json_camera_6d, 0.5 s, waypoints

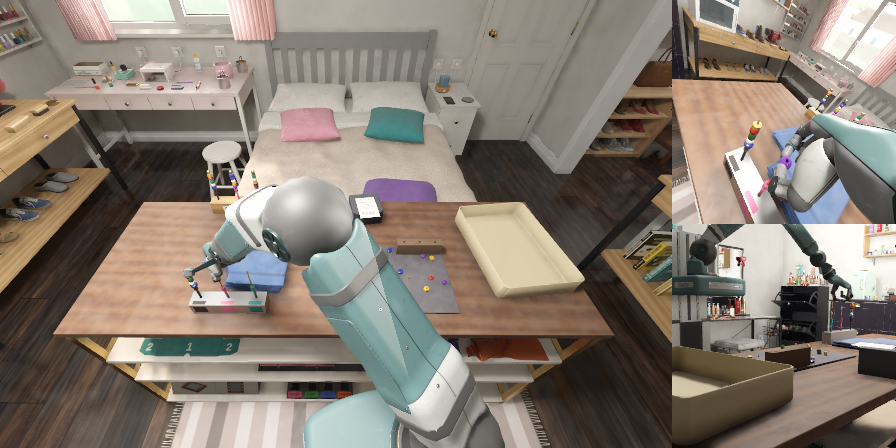R -336 137 810, -22 77 60, -48 -62 61, 4, tips 18 33 107, 19 58 108, 7 45 64. Base. Head -8 47. Camera 1680, 0 -70 -72
{"arm": {"position": [-0.336, 0.137, 0.810], "rotation": [-0.847, 0.154, -0.509, -0.483, -0.624, 0.614], "gripper": 0.004, "thumb": [0.018, 0.033, 0.107], "index": [0.019, 0.058, 0.108], "middle": [0.007, 0.045, 0.064]}, "base": [0.000, 0.000, 0.000], "head": [-0.140, 0.812]}

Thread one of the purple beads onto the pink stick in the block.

{"arm": {"position": [-0.336, 0.141, 0.814], "rotation": [-0.847, 0.154, -0.509, -0.482, -0.625, 0.614], "gripper": 0.000, "thumb": [0.018, 0.035, 0.105], "index": [0.019, 0.054, 0.106], "middle": [0.007, 0.045, 0.065]}, "base": [0.000, 0.000, 0.000], "head": [-0.140, 0.812]}
